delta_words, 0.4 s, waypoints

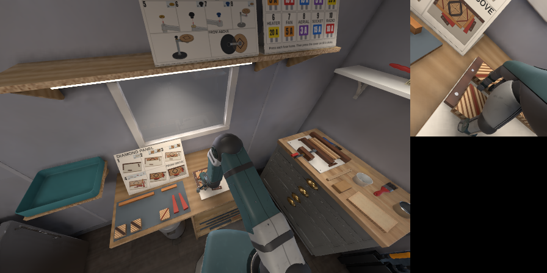R -12 900 442, -2 100 -6, -34 5 94, 42, tips 15 8 124, 16 84 126, 6 44 63. Base. Camera 942, 0 70 71, 100 0 0

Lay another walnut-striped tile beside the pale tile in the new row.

R right 1 up 2 near 1 tipaway 3 tipleft 1 close 1t500501500i499501500m500499511
